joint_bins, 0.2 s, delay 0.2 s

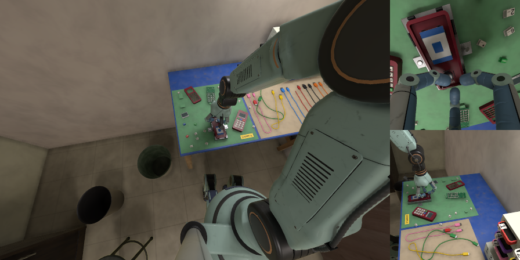R joints -15 15 125 4 25 -47, 363 125 31, 6 10 -99, 52 85 11, 18, tips 0 -16 132, 15 8 133, -15 8 133. Torso joints 217. Base. Camera 35 213 619, 41 2 -91, 5 -100 0

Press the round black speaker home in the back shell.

128 132 128 129 124 127 33 128 128 128 128 128 128 128 128 128 128 128 128 128
